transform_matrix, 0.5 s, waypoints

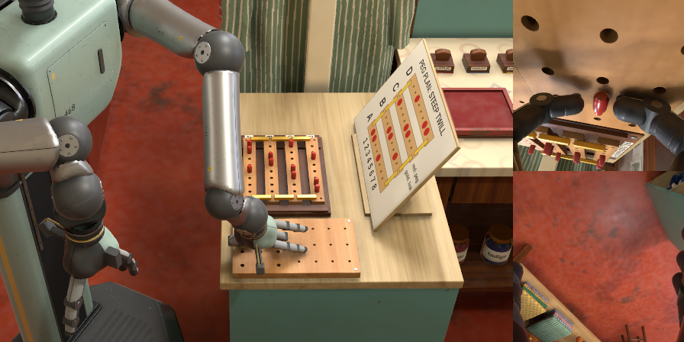R 421 -383 282, 0 0 -100, 0 100 0, 126, tips 0 -75 145, 23 74 147, 0 74 147, -23 74 147. L 508 70 5, -11 48 -87, -89 -44 -13, 21, tips 0 20 129, 23 -95 135, 0 -19 130, -23 -100 131. Base. Camera 1007 -999 1300, -32 67 -67, 90 44 1
right matrix: -1.000 -0.001 -0.004 0.421 -0.001 1.000 0.003 -0.383 0.004 0.003 -1.000 0.282; gripper: 0.126; thumb: 0.000 -0.075 0.145; index: 0.023 0.074 0.147; middle: 0.000 0.074 0.147; ring: -0.023 0.074 0.147
left matrix: 0.445 -0.889 -0.106 0.508 -0.761 -0.438 0.479 0.070 -0.472 -0.132 -0.872 0.005; gripper: 0.021; thumb: 0.000 0.020 0.129; index: 0.023 -0.095 0.135; middle: 0.000 -0.019 0.130; ring: -0.023 -0.100 0.131
base: 0.000 0.000 0.000

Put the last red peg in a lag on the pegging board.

right matrix: -1.000 0.001 -0.001 0.421 0.001 1.000 -0.001 -0.383 0.001 -0.001 -1.000 0.282
left matrix: 0.450 -0.886 -0.112 0.508 -0.753 -0.444 0.486 0.070 -0.480 -0.134 -0.867 0.005; gripper: 0.009; thumb: 0.000 0.014 0.128; index: 0.023 -0.102 0.129; middle: 0.000 -0.012 0.130; ring: -0.023 -0.103 0.128
